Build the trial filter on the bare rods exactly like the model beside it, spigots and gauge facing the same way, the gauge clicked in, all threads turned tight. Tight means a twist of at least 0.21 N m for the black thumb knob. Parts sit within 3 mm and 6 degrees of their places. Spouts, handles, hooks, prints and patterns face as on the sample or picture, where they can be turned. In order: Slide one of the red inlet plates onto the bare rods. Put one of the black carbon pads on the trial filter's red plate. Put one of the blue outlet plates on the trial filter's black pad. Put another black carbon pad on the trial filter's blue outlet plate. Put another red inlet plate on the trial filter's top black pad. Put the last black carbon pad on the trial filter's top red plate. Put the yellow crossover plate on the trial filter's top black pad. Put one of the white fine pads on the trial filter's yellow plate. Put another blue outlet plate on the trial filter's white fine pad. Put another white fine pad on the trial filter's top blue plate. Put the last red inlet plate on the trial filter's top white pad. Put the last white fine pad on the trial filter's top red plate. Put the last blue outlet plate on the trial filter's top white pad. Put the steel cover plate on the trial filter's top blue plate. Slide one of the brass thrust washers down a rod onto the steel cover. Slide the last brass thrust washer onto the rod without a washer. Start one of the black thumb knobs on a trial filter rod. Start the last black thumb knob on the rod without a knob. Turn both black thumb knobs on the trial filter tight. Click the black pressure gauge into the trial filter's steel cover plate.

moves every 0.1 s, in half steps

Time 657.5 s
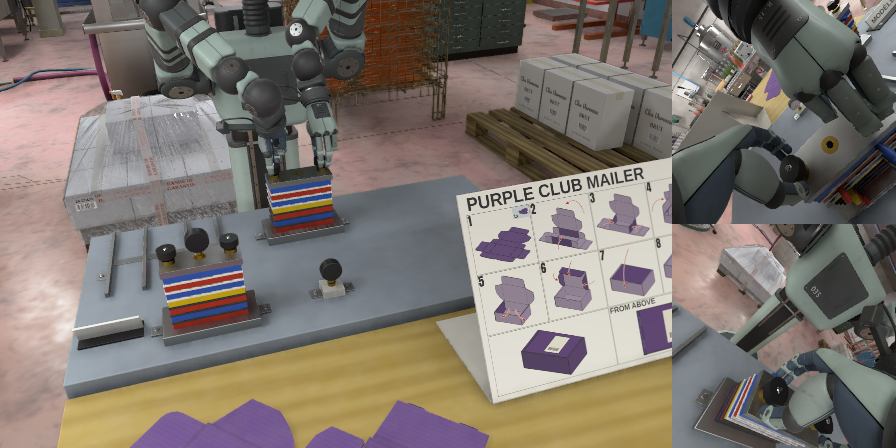C530 R460622524501600500491500600038t512514604i520565605m505565605r491534555e416542543 L485622533501600501463499593038t512486604i520435605m506436605r492466555e504523593

R499498504499398502500 L499498504499434502500
R501498504499436502500 L499498504498458499500
hold
R498498501500498500500
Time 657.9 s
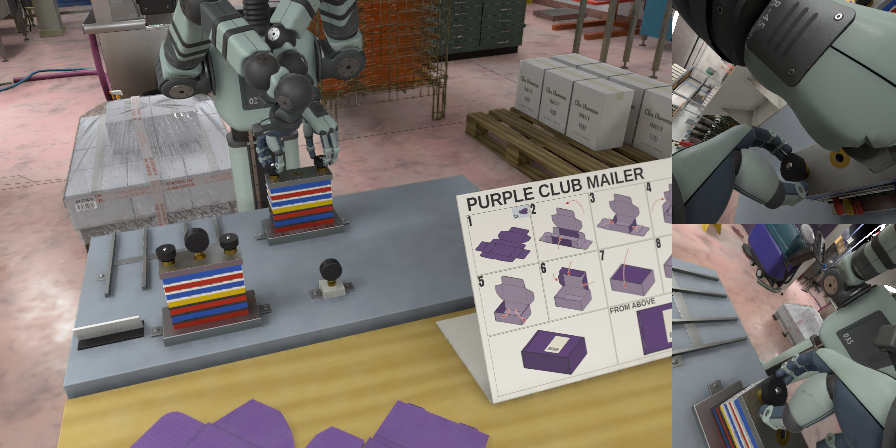C530 R460622525500600500444500583038t512514604i520565605m505565605r491534555e430541551 L485622533501600500436500577038t512486604i520435605m506436605r492466555e494524592

L498500499
hold
hold
R501500504
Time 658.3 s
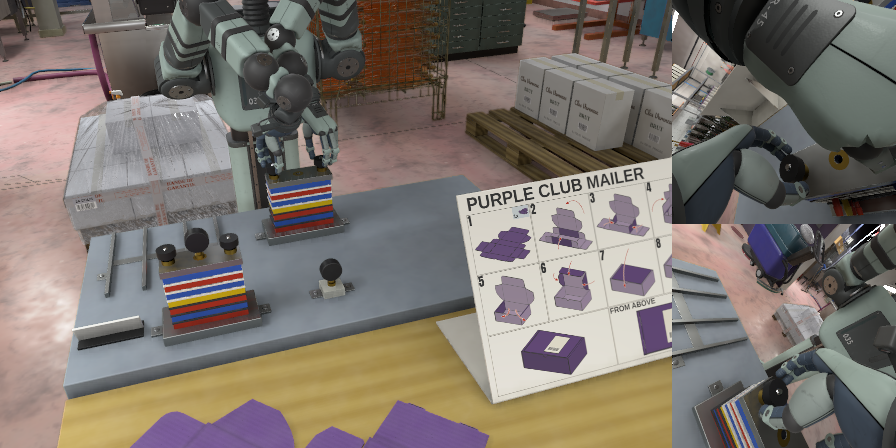C530 R460622525500600500444500583038t512514604i520565605m505565605r491534555e430541551 L485622533501600500436500577038t512486604i520435605m506436605r492466555e494524592

hold
hold
hold
R499500502500502500500t500503500i500496500m500497500 Lt500497500i500503500m500503500
R499498502500504500500t500505500i500495500m500495500 L499500502500502500500t500495500i500504500m500505500e512504493
